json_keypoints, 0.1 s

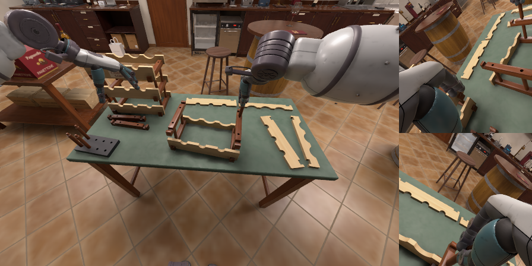R 699 -139 242, 3 -4 -100, 99 -10 4, 1, tips 22 45 153, 30 62 154, 6 71 155. L 668 375 276, 0 0 -100, -76 65 0, 119, tips 21 14 152, 30 -130 154, 5 -130 154. Base. Head 5 50. Camera 211 6 593, 64 5 -77, 8 -100 0
{"right": {"points": [695.1, -134.3, 361.8, 688.8, -138.3, 241.6, 709.8, -140.5, 242.4], "thumb": [21.6, 44.8, 153.0], "index": [30.4, 61.5, 153.7], "middle": [5.9, 71.1, 154.7]}, "left": {"points": [668.4, 374.5, 396.1, 615.2, 419.6, 276.2, 721.4, 329.9, 276.0], "thumb": [21.4, 14.2, 151.7], "index": [29.8, -129.6, 153.6], "middle": [5.5, -130.0, 154.5]}, "base": [0.0, 0.0, 0.000], "head": [0.084, 0.874]}

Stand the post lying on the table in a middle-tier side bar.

{"right": {"points": [695.0, -134.5, 352.6, 689.1, -138.3, 232.4, 709.0, -140.4, 233.2], "thumb": [21.5, 54.0, 150.1], "index": [30.1, 60.1, 153.1], "middle": [6.7, 62.0, 150.2]}, "left": {"thumb": [21.2, 13.8, 152.2], "index": [29.5, -129.6, 153.5], "middle": [5.4, -130.1, 154.4]}, "base": [-0.1, -0.1, 0.000], "head": [0.082, 0.873]}
